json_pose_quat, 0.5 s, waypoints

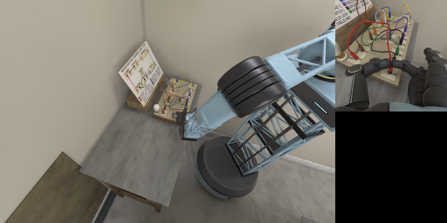R 509 -238 905, -22 -83 -51, -97 26 0, 0, tips 0 -14 158, 30 94 177, 0 9 160, -30 94 177. Base. Camera 820 333 1732, -20 -58 -79, -96 26 6
{"arm": {"position": [0.509, -0.238, 0.905], "rotation": [0.391, 0.529, -0.690, 0.302], "gripper": 0.000, "thumb": [0.000, -0.014, 0.158], "index": [0.030, 0.094, 0.177], "middle": [0.000, 0.009, 0.160], "ring": [-0.030, 0.094, 0.177]}, "base": [0.000, 0.000, 0.000]}

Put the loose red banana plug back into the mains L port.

{"arm": {"position": [0.509, -0.238, 0.895], "rotation": [0.390, 0.529, -0.690, 0.302], "thumb": [0.000, -0.010, 0.156], "middle": [0.000, 0.002, 0.156]}}
